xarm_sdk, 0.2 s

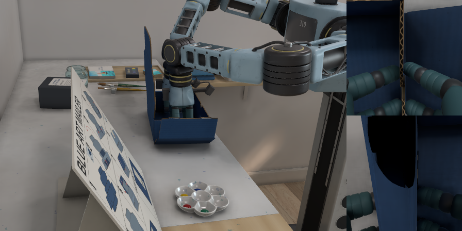R 474 -101 -4, 1 -13 -99, 0 99 -13, 8, tips 19 -6 109, 19 18 107, -19 19 107, -19 -4 108. L 470 139 42, -7 0 -100, -1 100 0, 0, tips 18 5 130, 19 -11 120, -19 -8 113, -19 7 112. Base. Camera 623 1107 486, -12 -92 -38, -99 11 5
right.set_servo_cartesian([474.4, -100.8, -4.4, -172.6, 0.5, -179.7])
right.set_gripper_position(57)
right.move_thumb(18.6, -5.5, 108.8)
right.move_index(18.6, 18.2, 106.8)
right.move_middle(-18.6, 19.2, 107.0)
right.move_ring(-18.6, -3.9, 108.1)
left.set_servo_cartesian([470.2, 139.2, 42.2, 179.9, -4.0, -179.5])
left.set_gripper_position(0)
left.move_thumb(18.3, 5.5, 130.2)
left.move_index(18.6, -10.8, 119.9)
left.move_middle(-18.6, -8.1, 112.9)
left.move_ring(-18.6, 7.3, 112.2)
base.move(0.0, 0.0, 0.0)

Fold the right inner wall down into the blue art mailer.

right.set_servo_cartesian([474.1, -103.3, -19.7, -170.6, 0.1, -179.9])
right.set_gripper_position(52)
right.move_thumb(18.6, -5.4, 108.8)
right.move_index(18.6, 18.0, 107.7)
right.move_middle(-18.6, 18.6, 107.6)
right.move_ring(-18.6, -2.9, 107.6)
left.set_servo_cartesian([471.6, 139.1, 41.0, 179.9, -4.2, -179.5])
left.set_gripper_position(45)
left.move_thumb(18.3, 6.9, 131.8)
left.move_index(18.6, -16.4, 118.9)
left.move_middle(-18.6, -12.6, 111.9)
left.move_ring(-18.6, 11.8, 111.2)
